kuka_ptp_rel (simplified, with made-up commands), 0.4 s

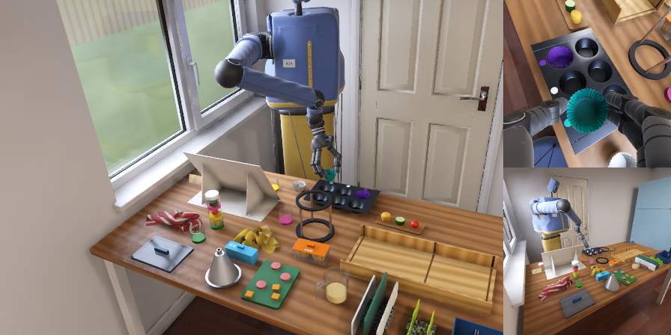R joints 95 4 -119 126 -61 -43 -105, 552 157 124, 43 26 -87, 64 -76 9, 59, tips 0 -41 176, 15 39 178, -15 41 178. Torso joints 846. Base. Camera 2336 229 1132, -85 -21 -47, -19 98 -10

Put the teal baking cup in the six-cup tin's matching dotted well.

PTP_REL {A1 -1.19, A2 -0.04, A3 -0.75, A4 -0.76, A5 0.81, A6 -1.08, A7 -1.05}
GRIP(56.0)
